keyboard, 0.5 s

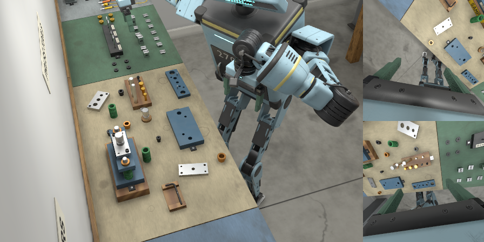R -252 872 1413, 12 98 -15, -28 18 94, 110. L 161 856 920, 0 100 0, -74 0 68, 110. Base. Camera 2060, -3 72 70, 100 4 0

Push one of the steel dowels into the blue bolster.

R> d4 f31 s31 e13 l6
